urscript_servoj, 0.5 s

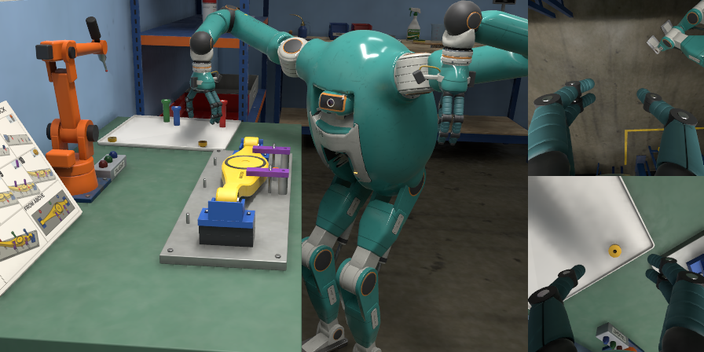R joints 78 112 -55 130 104 -79 -61, 359 -369 908, -1 -1 -100, -22 98 0, 88, tips 0 -53 146, 12 52 147, -12 51 147. L joints 118 131 -75 121 -65 102 -119, 296 464 1034, 0 -1 -100, -76 -65 1, 59, tips 0 39 145, 12 -38 147, -12 -38 147. Torso joints 401. Base. Camera 1323 1058 1330, -62 -71 -34, -76 65 3
servoj([1.3689, 1.9545, -0.9515, 2.2720, 1.8222, -1.3759, -1.0630]) # right
rq_move(78) # right
set_thumb([0.000, -0.053, 0.146]) # right
set_index([0.012, 0.052, 0.147]) # right
set_middle([-0.012, 0.051, 0.147]) # right
servoj([2.0521, 2.2816, -1.3066, 2.1195, -1.1358, 1.7809, -2.0786]) # left
rq_move(135) # left
set_thumb([0.000, 0.039, 0.145]) # left
set_index([0.012, -0.038, 0.147]) # left
set_middle([-0.012, -0.038, 0.147]) # left
set_torso([0.401])
set_base([0.000, 0.000, 0.0000])

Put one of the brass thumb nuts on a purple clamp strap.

servoj([1.3234, 1.9307, -0.9626, 2.2724, 1.7765, -1.3353, -1.5868]) # right
rq_move(142) # right
set_thumb([0.000, -0.041, 0.146]) # right
set_index([0.012, 0.030, 0.147]) # right
set_middle([-0.012, 0.029, 0.147]) # right
rq_move(133) # left
set_thumb([0.000, 0.040, 0.145]) # left
set_index([0.012, -0.039, 0.147]) # left
set_base([0.000, 0.000, 0.0001])
